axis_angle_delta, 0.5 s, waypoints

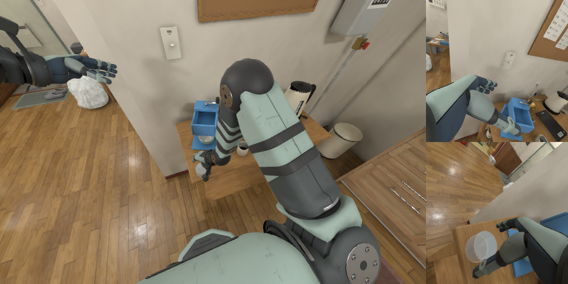R 447 -86 65, 0 0 -100, 88 48 0, 81, tips 13 -11 103, 20 89 104, 5 90 105, -9 34 56. L 573 107 481, -6 -89 -46, -99 1 11, 81, tips 13 10 103, 18 -89 104, 3 -89 105, -11 -90 102. Camera 124 -24 669, 58 -21 -79, -34 -94 0

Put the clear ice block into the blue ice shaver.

right position: 0.0 0.0 -3.6; thumb: 0.0 0.0 0.0; index: 0.0 0.0 0.0; middle: 0.0 0.0 0.0; ring: 0.0 0.0 0.0
left position: 0.1 -0.1 0.0; rotation: 0.98 -0.05 -0.17 0.1
